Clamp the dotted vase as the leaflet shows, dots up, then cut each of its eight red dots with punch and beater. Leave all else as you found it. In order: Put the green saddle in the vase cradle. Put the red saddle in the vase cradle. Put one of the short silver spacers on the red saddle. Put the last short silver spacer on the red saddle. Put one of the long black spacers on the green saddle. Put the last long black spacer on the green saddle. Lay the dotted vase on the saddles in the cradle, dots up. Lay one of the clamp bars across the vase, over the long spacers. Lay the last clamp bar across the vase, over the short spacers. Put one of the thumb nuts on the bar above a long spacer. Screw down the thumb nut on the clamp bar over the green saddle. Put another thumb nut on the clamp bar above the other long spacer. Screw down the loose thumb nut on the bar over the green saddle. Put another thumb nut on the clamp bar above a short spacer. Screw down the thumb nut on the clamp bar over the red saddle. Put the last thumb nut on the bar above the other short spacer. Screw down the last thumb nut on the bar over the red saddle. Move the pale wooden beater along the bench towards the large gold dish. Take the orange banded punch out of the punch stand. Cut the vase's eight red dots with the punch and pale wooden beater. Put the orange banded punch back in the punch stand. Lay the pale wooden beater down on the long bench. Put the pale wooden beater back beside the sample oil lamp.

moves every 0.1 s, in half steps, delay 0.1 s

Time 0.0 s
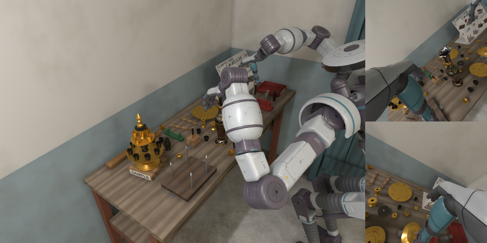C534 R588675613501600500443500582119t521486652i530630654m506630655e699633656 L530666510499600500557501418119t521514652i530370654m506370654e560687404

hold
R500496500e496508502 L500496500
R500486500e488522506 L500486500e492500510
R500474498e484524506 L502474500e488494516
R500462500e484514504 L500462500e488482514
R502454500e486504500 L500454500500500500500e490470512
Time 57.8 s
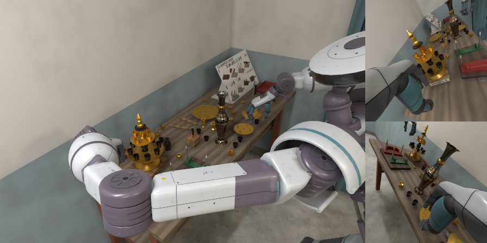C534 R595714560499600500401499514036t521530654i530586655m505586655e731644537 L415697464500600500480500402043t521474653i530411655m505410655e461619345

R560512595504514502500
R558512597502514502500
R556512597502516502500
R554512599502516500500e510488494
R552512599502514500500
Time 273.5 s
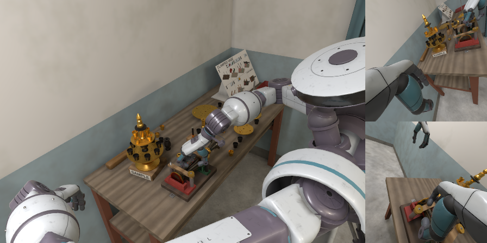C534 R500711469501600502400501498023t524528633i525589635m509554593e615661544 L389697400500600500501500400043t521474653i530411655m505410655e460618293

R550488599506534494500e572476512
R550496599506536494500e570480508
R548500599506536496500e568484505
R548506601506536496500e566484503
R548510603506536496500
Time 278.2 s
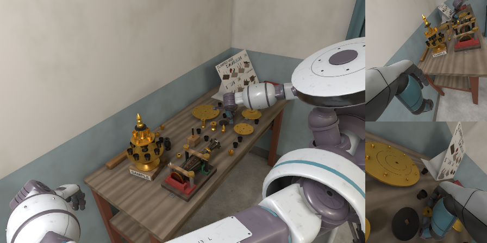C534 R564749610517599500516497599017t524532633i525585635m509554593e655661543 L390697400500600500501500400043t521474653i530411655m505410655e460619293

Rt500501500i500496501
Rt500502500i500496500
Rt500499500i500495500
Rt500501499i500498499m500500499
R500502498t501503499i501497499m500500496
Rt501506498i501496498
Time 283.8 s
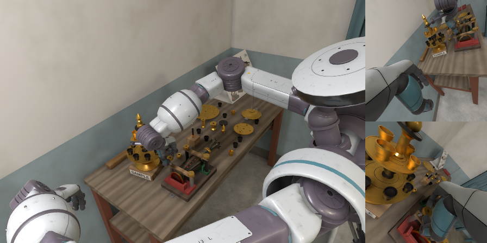C534 R472713480518598496540496592013t524535633i526580635m509556579e544620508 L390697400500600500501500400043t521474653i530411655m505410655e460618293

R502514500
R502512500
R500510500
R500508500
hold
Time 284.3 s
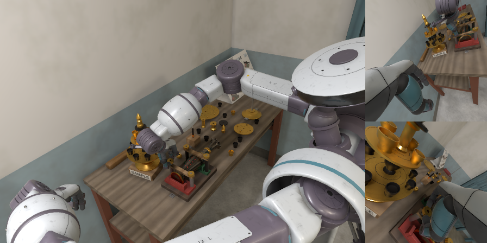C534 R473717480519598496540496592013t524534634i526580635m509556582e544623508 L390697400500600500501500400043t521474653i530411655m505410655e460618293

hold
hold
R500504500e498498498
R500508500e496498496
R500510500
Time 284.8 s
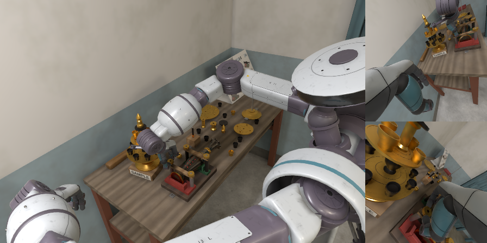C534 R473718480519598496540496592013t524534634i526580635m509556582e544623508 L390697400500600500501500400043t521474653i530411655m505410655e460618293

R498508500
R500506500
hold
Rt500502499m500499501
hold
R500502500t500501499i500498499
Rt500501500i500499500m500501500
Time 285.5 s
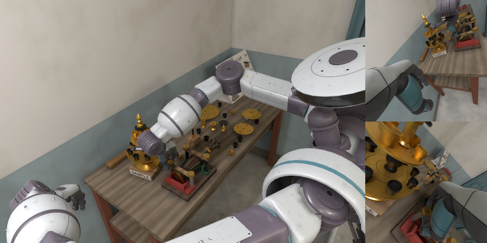C534 R473720481519598496540496592013t524534633i526580635m509555583e543623508 L390697400500600500501500400043t521474653i530411655m505410655e460619293

Rt500499500i500501500m500501499
hold
Rt500499500i500501500
Rt500498500i500501500
Rt500496501i500503500
Rt500495501i500504500
Rt500498500m500499502
Rt500501499i499502500m500499506
Rm500500507
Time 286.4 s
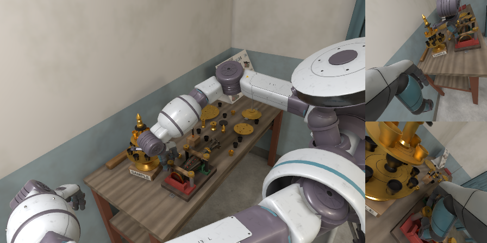C534 R473720481519598496540496592021t524529634i526585635m509555582e543623508 L390697400500600500501500400043t521474653i530411655m505410655e460619293

R500500500502500506500m500500507
R500500500502500514500m500500505
R500498498504500520500m500499504
R502498500504500522500
R500500498502500518500
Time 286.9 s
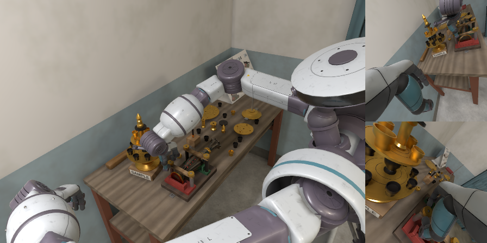C534 R472720481512599498540497592019t524531633i525586635m509555591e545622510 L390697400500600500501500400043t521474653i530411655m505410655e460619293

R496500500502500512500
R472500501502500506500
R454500497e477500474
R490502478e486498484
R541500463e508492508
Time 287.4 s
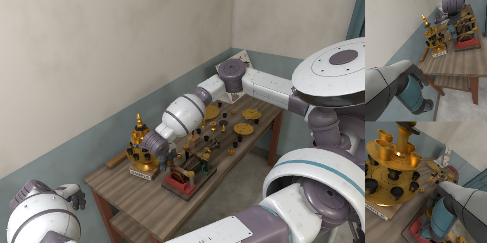C534 R467720480500600500540500592019t524531633i525586635m509554592e545622509 L390697400500600500501500400043t521474653i530411655m505410655e460619293

R572500478e529492529
R572500496i500493498e535494535
R533500529i500494498e529494527
R487502548i500499499e514498514
R443500545e490504490
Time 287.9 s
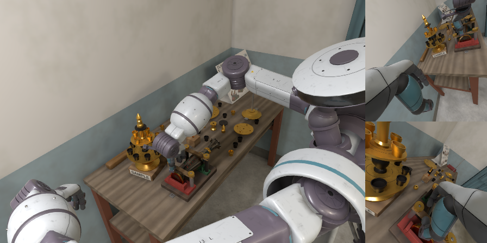C534 R479720478500600500540500592019t524531633i525586635m509554592e550620515 L390697400500600500501500400043t521474653i530411655m505410655e460619293

R425504526i500501501e471512473
R434500503e465510465
R469504475t503503499e473510473
R517500454500500502500t501501500e494498492
R555498451e512492512
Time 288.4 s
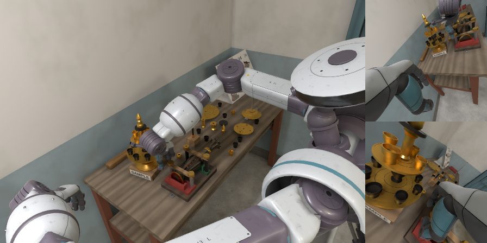C534 R465721482501600500540499592019t524531633i525586635m509554593e545622509 L389698400500600500501500400043t521474653i530411655m505410655e460619293

R571496474e527490527
R570502496i500493498e533492533
R529500531
R483500550i500499499
R445502547
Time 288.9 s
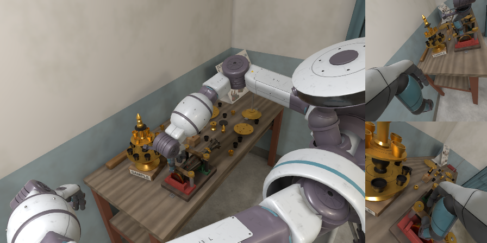C534 R478720479499600501539500592018t525531633i525585635m509554593e551620515 L390697400500600500501500400043t521474653i530411655m505410655e460619293

R427502528i500501500e469508471
R434500503
R467502473t503503498
R517502454t500500499
R555498453e510492510
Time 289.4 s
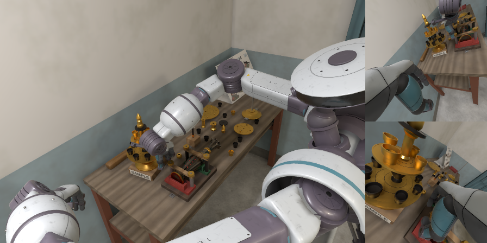C534 R465721482501600500540500592018t525531633i525586635m509554593e545622509 L389698400500600500501500400043t521474653i530411655m505410655e460619293

R573498476t499500500e529484527
R568500495i500494499
R529500529i500496499
R483502550i500499500
R445502547
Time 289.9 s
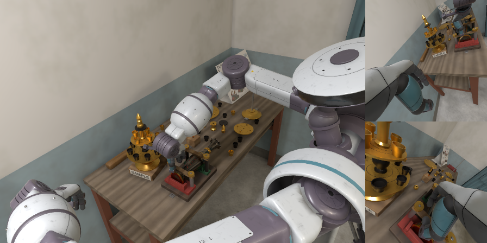C534 R479720479499600501539500592018t524531633i525586635m509554593e551620515 L390697400500600500501500400043t521474653i530411655m505410655e460618293

R427502528e469508471
R434500503t507502499e465506465
R465502475e471508471
R517502454e492498490
R555496453t499500500e510490510
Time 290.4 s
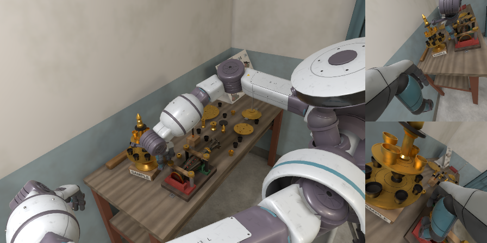C534 R465721483501600500540500592019t524531633i525585635m509554593e545623509 L389698400500600500501500400043t521474653i530411655m505410655e460619293

R571496476t499500500e529492529
R568500495i500494498e533494533
R529498531i500496499e527492525
R485502550i500499500e512498512
R445502547e490504490
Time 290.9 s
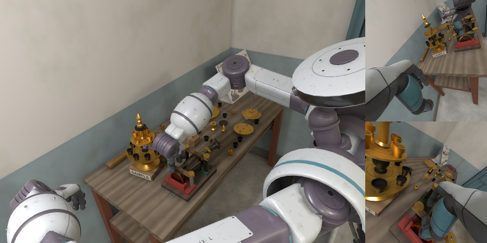C534 R479720479499600501539500592019t524530633i525585635m509554593e551620515 L390697400500600500501500400043t521474653i530411655m505410655e460618293

R425502526
R434502503t507503499
R467506475t504503499
R517502454t501501500
R555496451e510490510
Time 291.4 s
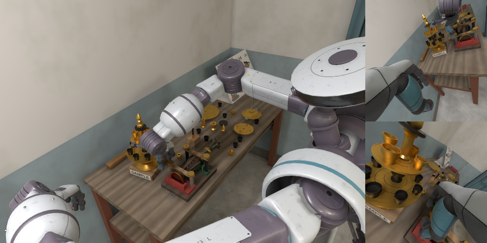C534 R465721482501600500540500592018t525531633i525585635m509554593e545623509 L389698400500600500501500400043t521474653i530411655m505410655e460618293

R573496476e525486525
R568500497e533486531
R529500531i500496499
R483500550i500499500
R445506545
